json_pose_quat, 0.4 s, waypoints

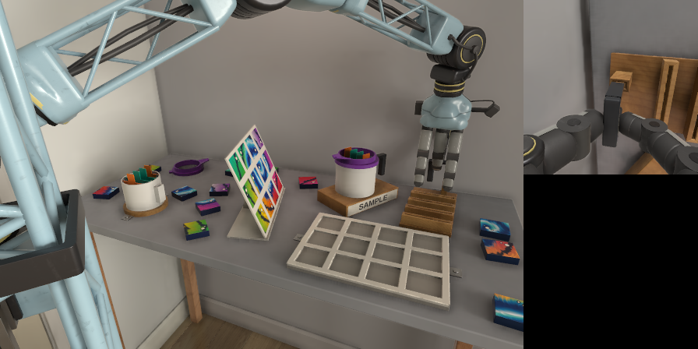R 76 -945 102, 11 -17 -98, -55 81 -20, 9, tips 0 -17 175, 30 102 173, 0 15 178, -30 102 173. Base. Camera -460 -209 420, 84 -38 -39, -43 -90 -5
{"arm": {"position": [0.076, -0.945, 0.102], "rotation": [0.026, -0.291, 0.951, -0.099], "gripper": 0.009, "thumb": [0.000, -0.017, 0.175], "index": [0.030, 0.102, 0.173], "middle": [0.000, 0.015, 0.178], "ring": [-0.030, 0.102, 0.173]}, "base": [0.000, 0.000, 0.000]}

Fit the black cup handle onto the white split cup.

{"arm": {"position": [0.081, -0.936, 0.206], "rotation": [0.027, -0.312, 0.946, -0.088], "gripper": 0.000, "thumb": [0.000, -0.010, 0.173], "index": [0.030, 0.097, 0.175], "middle": [0.000, 0.004, 0.173], "ring": [-0.030, 0.098, 0.175]}}
